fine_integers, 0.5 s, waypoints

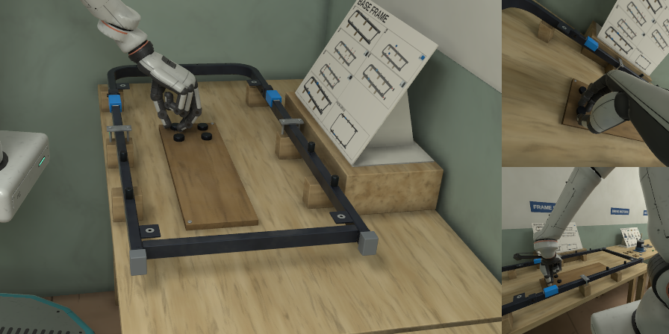R 462 334 39, -1 0 -100, 100 0 -1, 16, tips 21 49 176, 34 88 178, 9 84 177, -14 58 85, -30 57 77. Base. Camera 671 -1317 764, 0 89 -45, 100 3 6
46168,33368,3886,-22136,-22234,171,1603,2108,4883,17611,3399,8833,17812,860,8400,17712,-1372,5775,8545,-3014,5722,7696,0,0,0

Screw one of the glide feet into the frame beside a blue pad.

44653,34419,8721,-22129,-22235,178,111,2225,5891,17330,3267,8226,17658,849,8042,17579,-1469,5891,8079,-3026,5845,7339,6,-6,0
